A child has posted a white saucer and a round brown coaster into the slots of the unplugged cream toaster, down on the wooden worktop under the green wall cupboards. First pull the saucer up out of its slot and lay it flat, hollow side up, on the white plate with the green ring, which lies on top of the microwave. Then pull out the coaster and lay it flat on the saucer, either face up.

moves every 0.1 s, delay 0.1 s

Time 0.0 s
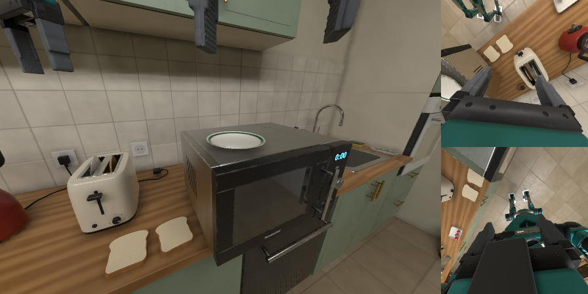C520 R510496286500600500594500466094e552470234 L416495330500600500406500534094e451470272

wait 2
L498501499499500501500
L495502498498499502500
L493503498497498503500
L490504497496498504500
L486505495495497505500
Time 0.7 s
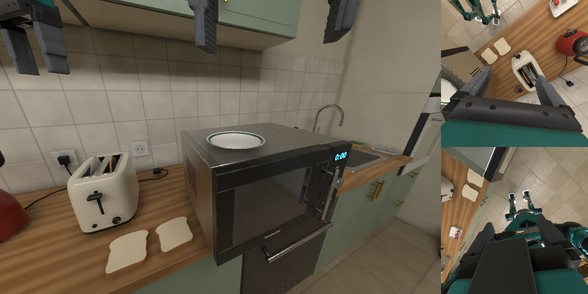C520 R510496286500600500594500466094e552470234 L413496329497600497406498533094e451470273

L483505494494496506500
L481505492492496507500
L479505490491495508500e497504509
L477505489490495509500e497504509
L476503487488495510500e499505512
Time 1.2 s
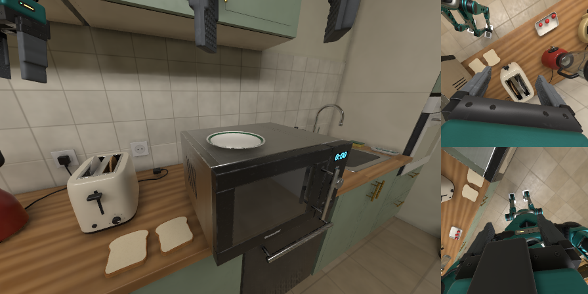C520 R510495286500600500594500466094e552470234 L403499325485597482404490526094e450472278

L474502484486494512500e500506514
L473500482485493513500e499507514
L473497480484492513500e499508515
L474492479483492514500e499509516
L476488478481492515500e499511517
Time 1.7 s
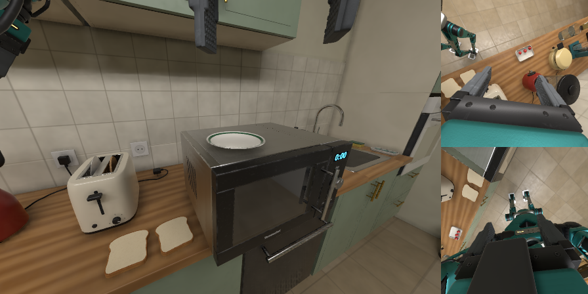C520 R510496286500600500594500466094e552470234 L388499315468582453405474518094e450476285

L478484477479491515500e498512518
L480480477477490515500e497513519
L484475478476490516500e498513519
L489470480475489517500e499515518
L494464483473488518500e497516519
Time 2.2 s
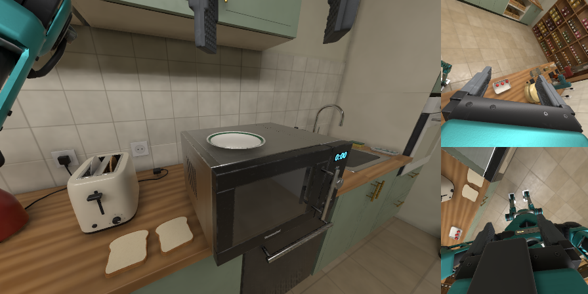C520 R510496286500600500594500466094e552470234 L378488302461543419413454517094e448482295

L498461488472488518500e496518519
L502459493471487517500e494519519
L506458499470485517500e490520518
L509458505468484518500e486520517
L510460512467483517500e484522515
